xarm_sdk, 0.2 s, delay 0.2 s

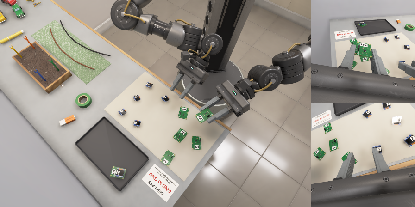R 462 -349 888, 51 -58 -64, -78 -62 -6, 42. L 592 -271 951, 39 -85 -35, -92 -37 -12, 34. Camera 845 -426 1556, -45 -2 -89, 5 100 -4
right.set_servo_cartesian([462.2, -349.4, 887.7, -174.4, -50.1, -55.7])
right.set_gripper_position(323)
left.set_servo_cartesian([591.8, -271.2, 950.6, -160.7, -68.1, -85.9])
left.set_gripper_position(263)

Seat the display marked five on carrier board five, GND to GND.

right.set_servo_cartesian([452.9, -390.3, 864.6, -179.8, -50.0, -57.2])
left.set_servo_cartesian([591.8, -271.5, 950.6, -160.7, -68.1, -86.0])
left.set_gripper_position(190)
